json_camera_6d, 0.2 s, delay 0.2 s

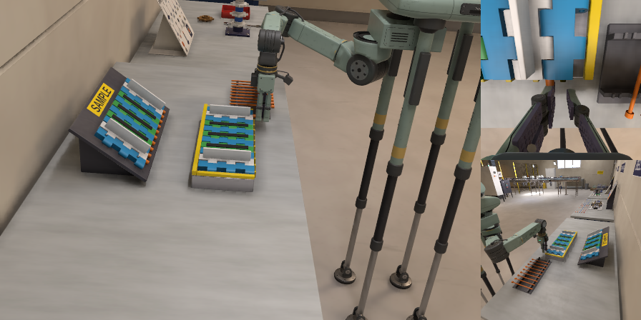R 72 -149 1833, -7 88 47, 2 -47 88, 18. Base. Camera 769, 7 -88 -47
{"arm": {"position": [0.072, -0.149, 1.833], "rotation": [-0.997, -0.072, -0.020, 0.016, -0.468, 0.884], "gripper": 0.018}, "base": [0.000, 0.000, 0.000]}

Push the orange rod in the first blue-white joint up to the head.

{"arm": {"position": [0.077, -0.170, 1.825], "rotation": [-0.997, -0.076, -0.020, 0.018, -0.467, 0.884], "gripper": 0.018}, "base": [0.000, 0.000, 0.000]}
